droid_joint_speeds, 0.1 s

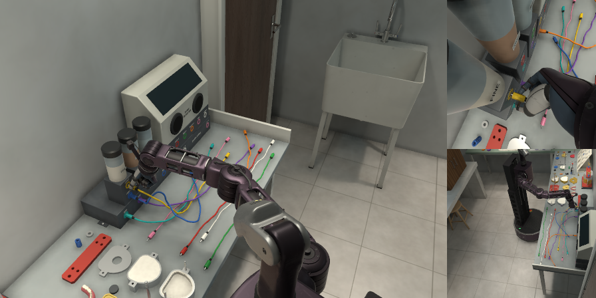R joints 86 27 -80 49 73 -70 118, 712 -179 152, 39 61 -69, 20 -79 -58, 6, tips 7 29 102, 13 57 105, 6 38 52, -9 36 47, -18 35 43. Torso joints 665. Base. Camera -97 304 1012, 51 -60 -62, -76 -65 0

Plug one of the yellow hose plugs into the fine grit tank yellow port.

[-0.05, 0.20, 0.01, 0.35, -0.02, -0.02, 0.10, 0.92, 0.000, 0.000, 0.000, 0.000, 0.000, 0.000, 0.000, 0.000, 0.000, 0.000, 0.000, 0.000, 0.000, 0.000, 0.000, 0.000, 0.000, 0.000, 0.00]
